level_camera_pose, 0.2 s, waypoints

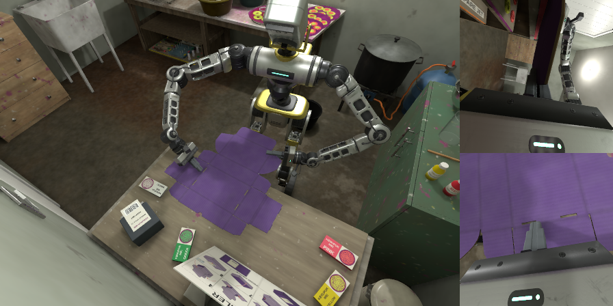R -187 933 610, 55 76 -34, -52 -1 -85, 0. L 147 944 697, -97 1 23, -1 -100 -2, 2. Base. Camera 969, -4 80 60, 100 5 0
R453733403555576466448499415000 L537736424403501523499400498002 B500500500

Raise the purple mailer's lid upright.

R453735403555577466448500415000 L536731424403504523494401490000
